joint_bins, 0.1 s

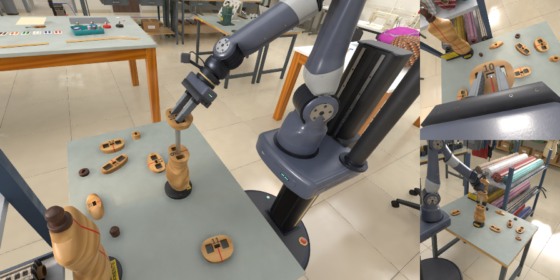R joints 28 13 116 58 23 100, 468 -136 1094, 67 2 -74, 3 -100 0, 27. Torso joints 580. Base. Camera 646 358 1448, -39 -65 -65, -89 45 9

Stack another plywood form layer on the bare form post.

128 129 129 132 127 123 0 128 128 128 128
